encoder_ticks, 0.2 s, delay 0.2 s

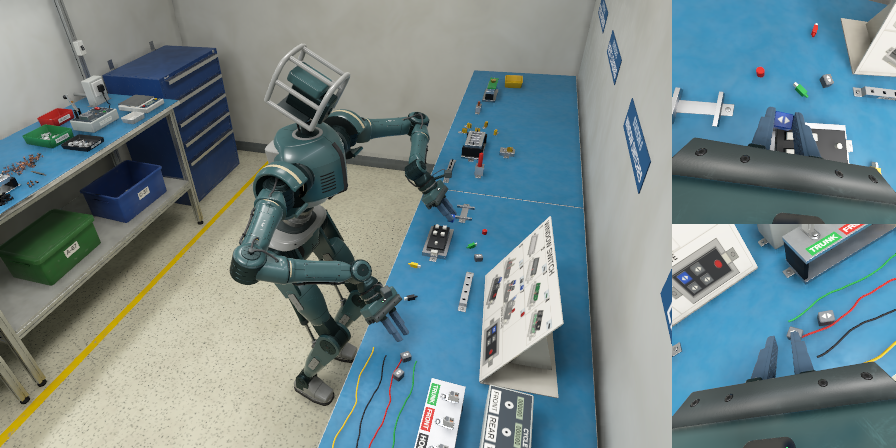R joints 85 75 -106 116 -148 55 79, 512 -383 67, 69 -18 -70, -25 -97 0, 20. L joints 77 54 -93 128 -146 75 82, 482 184 90, 68 -1 -74, -1 -100 0, 25. Torso joints 396. Base. Camera 822 -1228 1101, -41 70 -59, 89 46 -6
3017,2905,846,3371,369,2671,2952,20,2928,2665,995,3502,388,2898,2978,25,396,0,0,2048

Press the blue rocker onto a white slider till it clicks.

2986,2953,849,3264,394,2560,2891,20,2919,2584,981,3522,364,3029,3111,14,396,0,0,2048
